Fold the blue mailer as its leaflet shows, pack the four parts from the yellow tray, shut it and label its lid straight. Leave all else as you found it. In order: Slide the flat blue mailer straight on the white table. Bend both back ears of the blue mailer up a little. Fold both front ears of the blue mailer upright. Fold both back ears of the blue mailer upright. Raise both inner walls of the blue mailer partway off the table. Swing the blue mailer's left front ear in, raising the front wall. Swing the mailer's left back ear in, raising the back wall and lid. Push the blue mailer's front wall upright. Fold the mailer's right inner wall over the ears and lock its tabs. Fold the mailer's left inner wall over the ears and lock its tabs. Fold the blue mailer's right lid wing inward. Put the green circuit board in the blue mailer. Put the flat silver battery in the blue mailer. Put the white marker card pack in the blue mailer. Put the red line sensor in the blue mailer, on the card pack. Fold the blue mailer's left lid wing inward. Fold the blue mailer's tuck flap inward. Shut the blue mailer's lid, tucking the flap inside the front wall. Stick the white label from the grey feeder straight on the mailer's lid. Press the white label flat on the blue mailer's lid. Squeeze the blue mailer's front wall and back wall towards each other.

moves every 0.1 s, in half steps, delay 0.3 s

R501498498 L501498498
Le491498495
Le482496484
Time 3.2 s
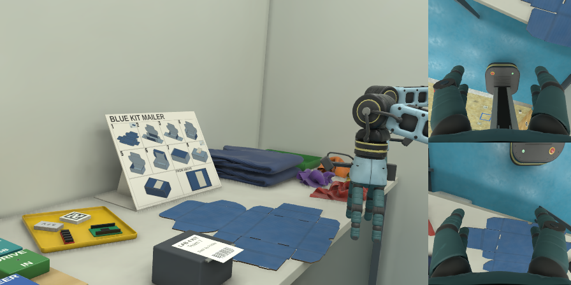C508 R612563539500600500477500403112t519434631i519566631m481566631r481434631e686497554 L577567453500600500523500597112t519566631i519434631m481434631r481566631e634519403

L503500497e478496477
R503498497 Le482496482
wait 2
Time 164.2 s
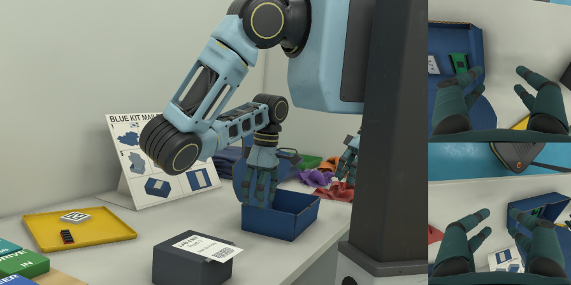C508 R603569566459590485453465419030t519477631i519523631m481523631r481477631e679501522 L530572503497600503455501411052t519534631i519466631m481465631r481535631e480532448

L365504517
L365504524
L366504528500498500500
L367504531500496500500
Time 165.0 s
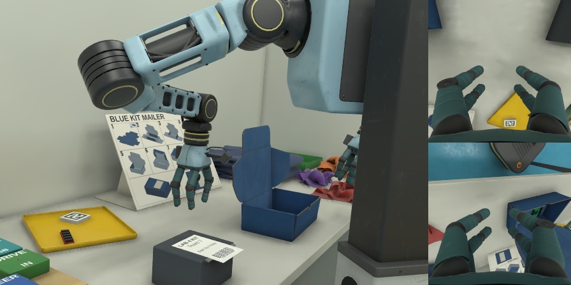C508 R603569566459590485453466419030t519477631i519523631m481523631r481477631e679501522 L488573502498600501458500409052t519534631i519466631m481465631r481535631e456501435

L370504536500496500500
L371506534
L371506534500496500500
L371506534
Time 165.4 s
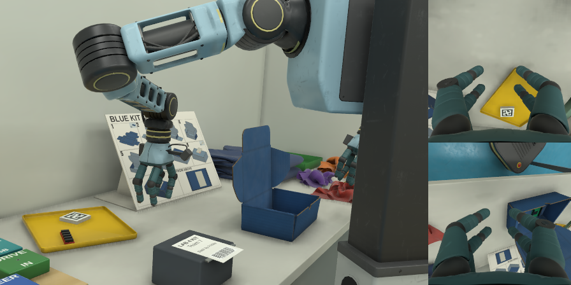C508 R603569566459590486453466419030t519477631i519523631m481523631r481477631e679501522 L465574508499600500459500409052t519534631i519466631m481465631r481535631e453496436

L371506534
L371506534499498502500
L372506534
L379506532499498502500
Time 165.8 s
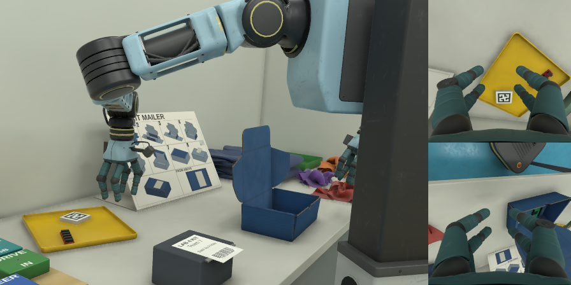C508 R603569566459590486453466419030t519477631i519523631m481523631r481477631e679501522 L443575514500600500461500408052t519534631i519466631m481465631r481535631e454501441

L418504523
hold
hold
hold
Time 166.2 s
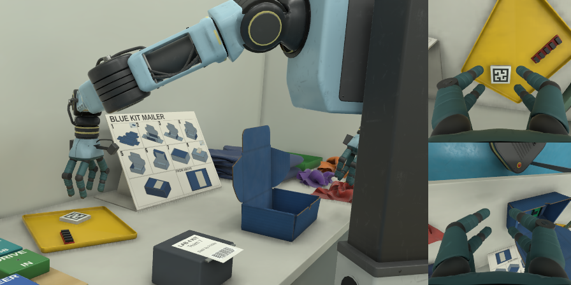C508 R603569566459590486453466419030t519477631i519523631m481523631r481477631e679501522 L420576520501600500462500407052t519534631i519466631m481465631r481535631e457507455

L502498499
hold
hold
hold
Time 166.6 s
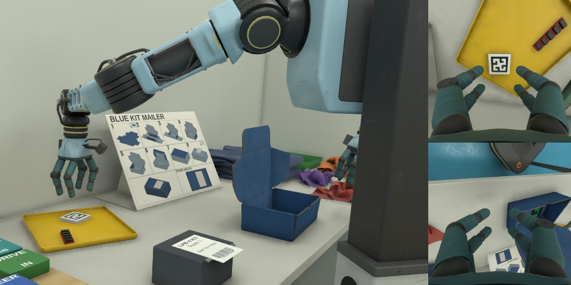C508 R603569566459590486453466419030t519477631i519523631m481523631r481477631e679501522 L415577522500600500462500407052t519534631i519466631m481465631r481535631e458507460

hold
L503496497
hold
hold
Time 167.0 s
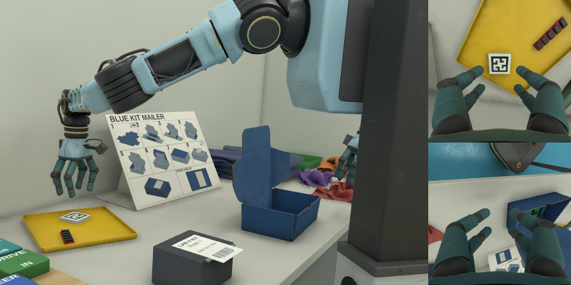C508 R603569567459590485453466419030t519477631i519523631m481523631r481477631e679501522 L415577522500600500462500407052t519534631i519466631m481465631r481535631e458507460

hold
L502514499t500506500i500494500m500494500r500506500
L502530499t500510500i500490500m500490500r500510500
L502542499
L502544499m500495500r500505500
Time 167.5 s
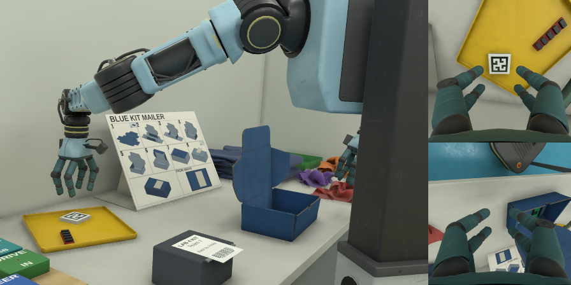C508 R603569566459590485453466419030t519477631i519523631m481523631r481477631e679501522 L415577522500600500462500407052t519534631i519466631m481465631r481535631e458507460

L504544499
L503544497
L503544497
L501542498
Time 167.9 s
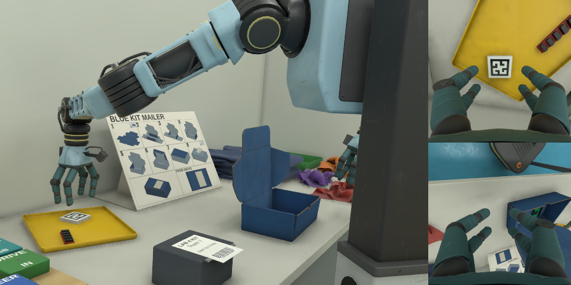C508 R603569566459590485453466419030t519477631i519523631m481523631r481477631e679501522 L415583522500600500462500407070t519544631i519457631m481457631r481543631e459509462

L502536499
L502528499
L501516498
hold
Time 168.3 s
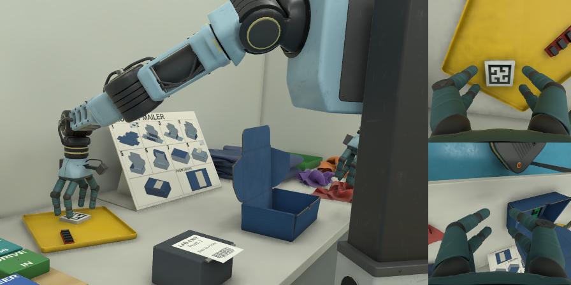C508 R603569566459590486453466419030t519477631i519523631m481523631r481477631e679501522 L415591522500600500462500407072t519544631i519456631m481456631r481544631e462511466

hold
hold
Lt500494500i500506500m500506500r500495500
Lt500488500i500512500m500512500r500489500
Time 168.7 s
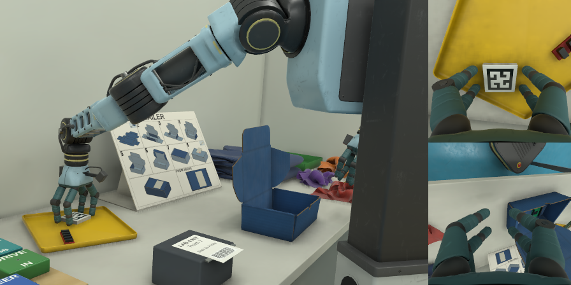C508 R603569566459590485453466419030t519477631i519523631m481523631r481477631e679501522 L415595522500600500462500407072t519544631i519456631m481456631r481544631e463512468

Lt500488500i500512500m500512500r500489500
Lt500493500i500510500m500510500r500489500
Lm500505499r500495499
Lt500492499i500514498m500513498r500488498
Lt500486497i500521495m500520495r500481495
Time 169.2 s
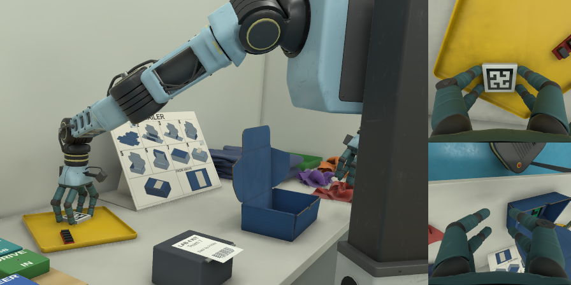C508 R603569566459590485453466419030t519477631i519523631m481523631r481477631e679501522 L415595522500600500462500407054t519534631i519465631m481465631r481536631e463512468

Lr500481496
L502496499m500519496
L502488499t500488498
L505474497
L514444494
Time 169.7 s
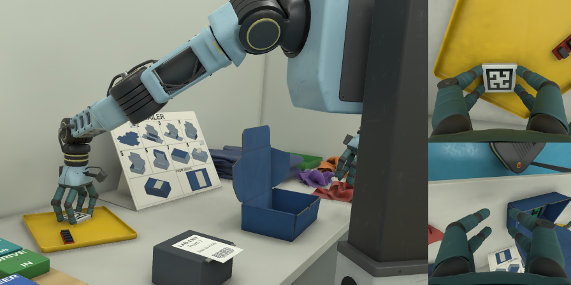C508 R603569566459590485453466419030t519477631i519523631m481523631r481477631e679501522 L415595522500600500462500407050t519533631i519466631m481467631r481534631e463512468

L533420489
L565424480
L599446470
L622470464501502498500
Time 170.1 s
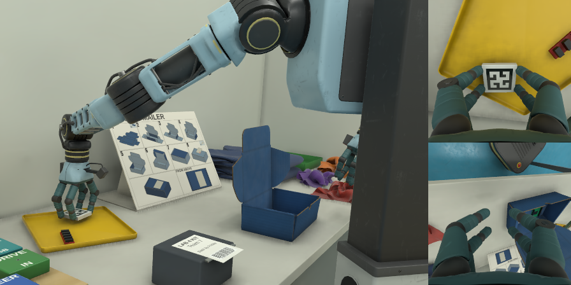C508 R603569567459590485453465419030t519477631i519523631m481523631r481477631e679501522 L416591522500600500462500407050t519533631i519466631m481467631r481534631e462512465

L631480462
L635484462499504496500
L633484461
L633484461
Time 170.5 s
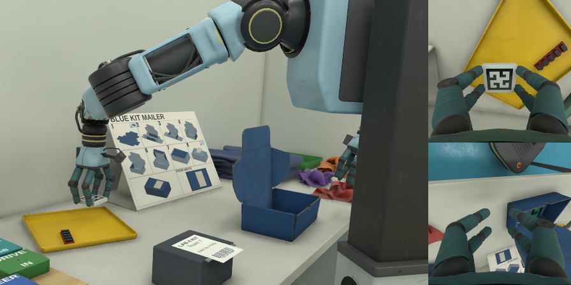C508 R603569566459590485453465419030t519477631i519523631m481523631r481477631e679501522 L429580518498600500462500407050t519533631i519466631m481467631r481534631e457508448

L633484463499502498500e492470472
L633486463499502498500
L631486462499504498500
L631486462
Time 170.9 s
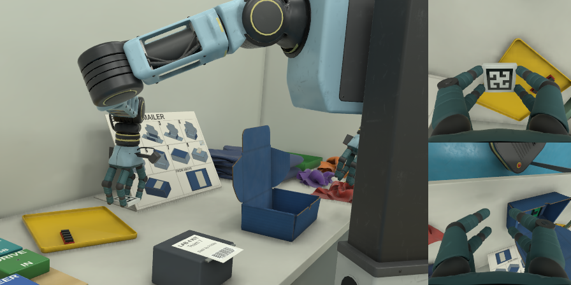C508 R603569566459590485453465419030t519477631i519523631m481523631r481477631e679501522 L451578512498600500461500408050t519533631i519466631m481467631r481534631e455502438

L631484462
L631484462501502498500
L631484462
L632486465501504498500
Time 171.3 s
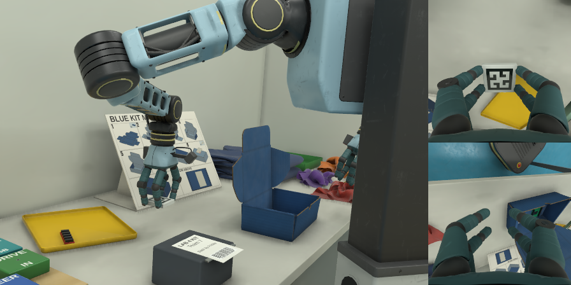C508 R603569566459590485453465419030t519477631i519523631m481523631r481477631e679501522 L474576506498600500459499409050t519533631i519466631m481467631r481534631e455499435

L631488469
L632492473
L633494476499502498500
L633494482
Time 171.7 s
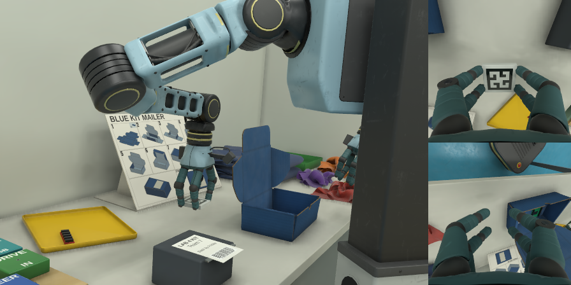C508 R603569566459590485453466419030t519477631i519523631m481523631r481477631e679501522 L496573500499600500458500409050t519533631i519466631m481467631r481533631e458506435

L631494496499504498500
L617496529
L602498564501504498500
L587498591
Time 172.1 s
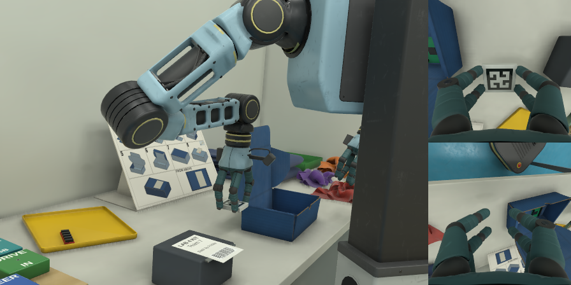C508 R603569566459590485453466419030t519477631i519523631m481523631r481477631e679501522 L518572496499600500457500410050t519533631i519466631m481467631r481533631e468521439

L581498604501504498500
L576496607
L576496609
L574496608502502499500
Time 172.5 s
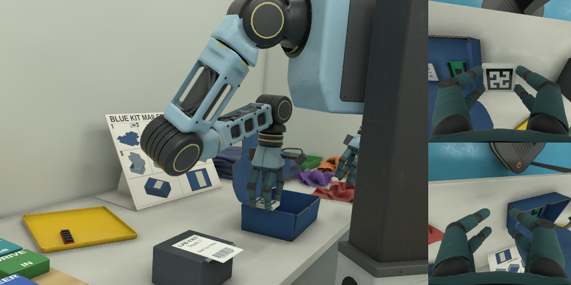C508 R603569566459590486453466419030t519477631i519523631m481523631r481477631e679501522 L537572504500600500455499411050t519533631i519466631m481467631r481533631e484535452

L574498608
L574500608502504499500
L570508605
L556540584
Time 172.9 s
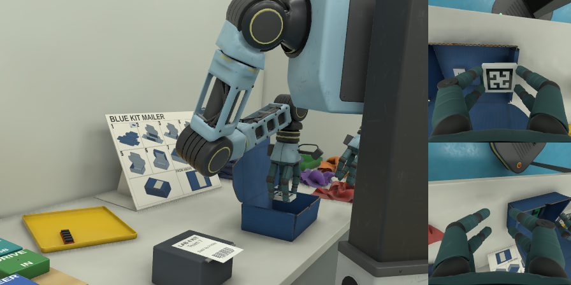C508 R603569567459590485453466419030t519477631i519523631m481523631r481477631e679501522 L550571523500600499454499411050t519533631i519466631m481467631r481533631e499537471

L537576557
L517610528
L503620511
L496596501
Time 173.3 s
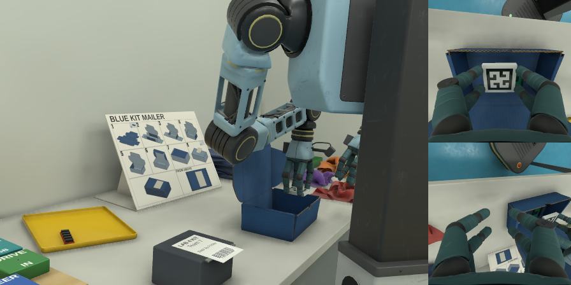C508 R603569567459590485453465419030t519477631i519523631m481523631r481477631e679501522 L563573541499600498452498412050t519533631i519466631m481467631r481533631e513533486

L495560496
L495526496
L497510497502500499500
hold
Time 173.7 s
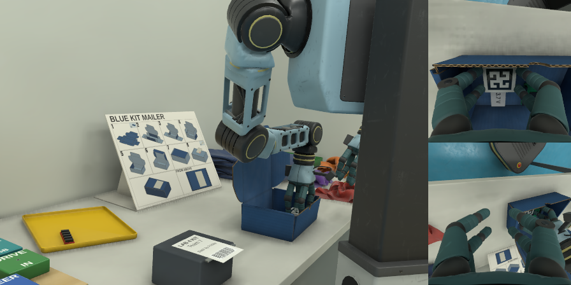C508 R603569566459590486453466419030t519477631i519523631m481523631r481477631e679501522 L566591545499600499452498412050t519533631i519466631m481467631r481534631e517532486

hold
hold
hold
hold
